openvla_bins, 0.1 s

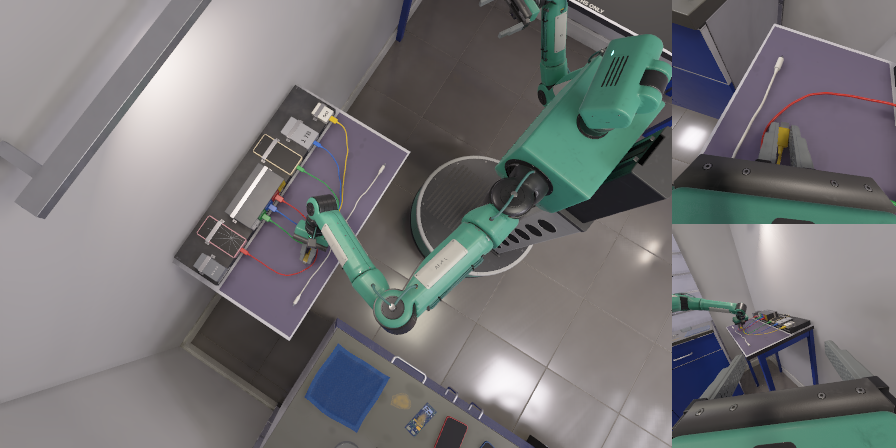R 479 -628 1301, -90 43 1, -43 -89 17, 110. L -95 108 1364, -26 75 61, -92 -38 8, 16. Base. Camera 2238, -1 -16 -99

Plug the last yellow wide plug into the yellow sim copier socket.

128 128 128 128 128 128 255 127 128 129 128 128 128 0 128 128 128
